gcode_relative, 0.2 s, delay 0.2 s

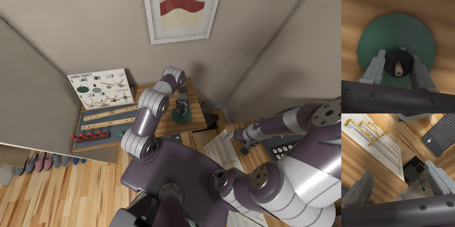R 326 -229 244, -1 1 -100, 0 100 1, 94. L 484 139 55, -19 -14 -97, -58 82 -1, 46. Base. Camera 36 27 876, 43 20 -88, 42 -91 -1

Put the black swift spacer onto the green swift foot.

T2 G91 G1 X0.0 Y0.0 Z0.0 A0.1 B0.0 C0.0 S72.1
